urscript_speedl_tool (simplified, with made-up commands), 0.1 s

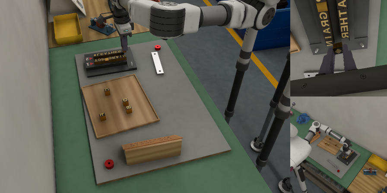R -109 687 1049, 0 100 1, -31 -1 95, 18. Base. Camera 772, -2 68 73, 100 3 0

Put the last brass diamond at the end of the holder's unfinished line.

speedl(in_tool([0.001, 0.045, 0.014, 0.03, -0.03, 0.23]), a=5)
rq_move(255)
set_base([0.000, 0.000, 0.00])
